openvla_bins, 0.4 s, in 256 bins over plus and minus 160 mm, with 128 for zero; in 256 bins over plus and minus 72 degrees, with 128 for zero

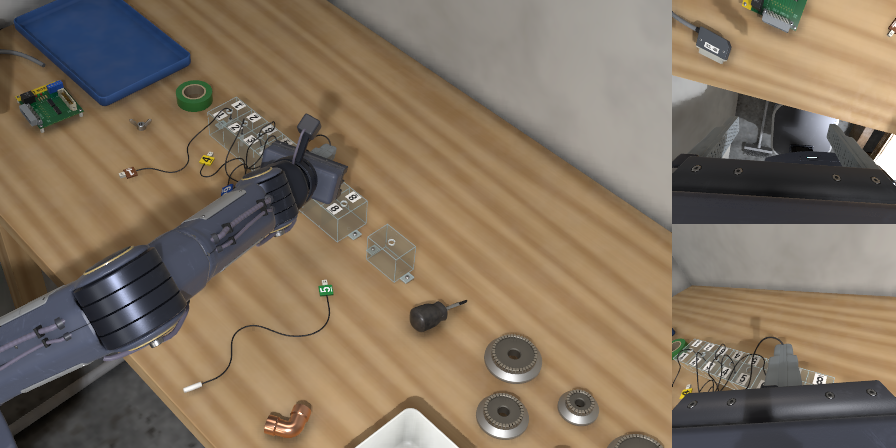R -14 -104 1575, 34 -33 88, 91 35 -22, 0. L -572 -185 1599, -2 69 72, 79 45 -41, 110. Camera 1191, 2 -69 -72

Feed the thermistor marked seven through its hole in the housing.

135 131 130 129 135 122 1 128 128 128 128 128 128 255
